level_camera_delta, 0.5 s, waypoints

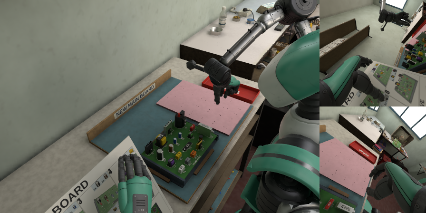R 214 579 755, 2 100 7, 59 -7 80, 32, tips 15 24 124, 24 70 126, 6 71 125, -10 40 66, -22 39 59. L -88 545 367, -39 59 71, -18 71 -68, 96, tips 15 12 123, 21 -106 124, 4 -106 125, -13 -107 122, -28 -104 102. Base. Camera 765, -2 63 78, 100 3 0

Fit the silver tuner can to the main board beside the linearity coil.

R516500514500500499501t500500500m499501500r500500500l500500499 L500501499500501500500 B500500500
